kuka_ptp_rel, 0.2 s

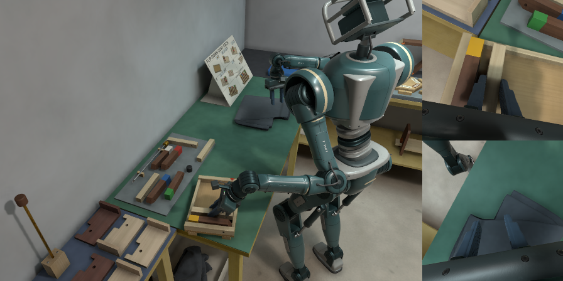R joints 67 10 -72 83 -104 103 -102, 428 8 141, -19 3 -98, 14 99 0, 40. L joints -38 -3 80 117 -131 67 -19, 43 608 59, 39 47 -79, 77 -64 -1, 24. Torso joints 422. Base. Camera -663 980 989, 70 -38 -60, -50 -87 -3

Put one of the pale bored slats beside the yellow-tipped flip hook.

L: PTP_REL {A1 0.28, A2 -0.49, A3 -0.42, A4 -0.50, A5 -0.27, A6 -0.98, A7 -0.66}
L: GRIP(0.0)
